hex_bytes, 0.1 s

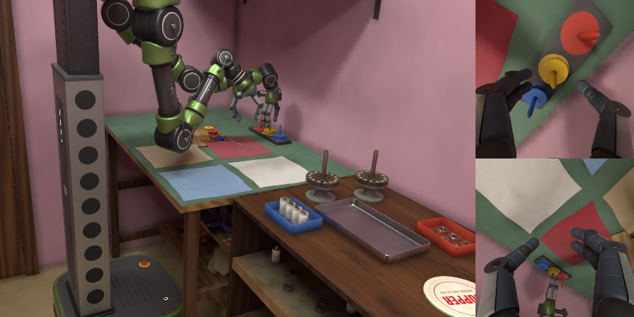R 66 462 1715, 17 98 12, -97 15 17, 49, tips 0 -34 145, 12 33 146, -12 33 146. L 189 567 2060, 0 100 0, 52 0 86, 69, tips 0 43 145, 12 -42 147, -12 -43 147. Base. Camera 1445, 2 35 94, 100 -6 0

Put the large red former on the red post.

8008008008008008009AF8008008008008008008008008008057F6793800800800731800800800800800800800800800800800800
